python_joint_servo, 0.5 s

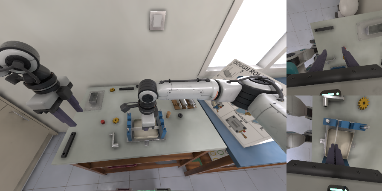R joints 81 17 -93 105 80 -87 -6, 376 -14 65, 0 0 -100, 100 8 0, 2. L joints 112 68 -106 122 -81 89 -32, 372 290 177, 0 0 -100, 100 7 0, 60. Torso joints 365. Base. Head 0 46. Camera 151 0 535, 70 0 -72, 0 -100 0
right.servo_j([1.413, 0.298, -1.616, 1.832, 1.405, -1.519, -0.111])
right.gripper.move(0.002)
left.servo_j([1.952, 1.179, -1.846, 2.136, -1.408, 1.562, -0.562])
left.gripper.move(0.060)
torso.move(0.365)
base.move(0.000, 0.000, 0.000)
head.move(-0.001, 0.800)

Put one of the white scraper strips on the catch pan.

right.servo_j([1.411, 0.298, -1.617, 1.832, 1.403, -1.517, -0.111])
right.gripper.move(0.017)
head.move(-0.003, 0.800)
